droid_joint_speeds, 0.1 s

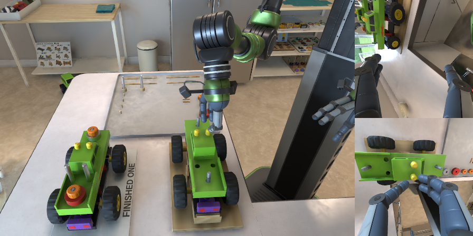R joints -16 23 95 21 -96 141, 580 -56 1141, -8 -15 -98, -47 -87 18, 18, tips 0 -18 145, 12 17 146, -12 17 147. L joints -21 -40 145 0 -100 1, 299 141 1100, 65 -24 -72, -68 25 -69, 126, tips 0 75 145, 12 -74 147, -12 -74 147. Torso joints 831. Base. Camera 965 287 1567, -49 -61 -63, -78 63 0

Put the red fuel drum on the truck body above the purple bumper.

[0.02, 0.00, 0.15, 0.01, -0.15, 0.04, 0.85, 0.000, 0.000, 0.000, 0.000, 0.000, 0.000, 0.000, 0.000, 0.000, 0.01, 0.00, 0.00, 0.00, 0.00, -0.01, 0.00, 0.000, 0.000, 0.000, 0.000, 0.000, 0.000, 0.000, 0.000, 0.000, 0.000, 0.000, 0.000, 0.00]
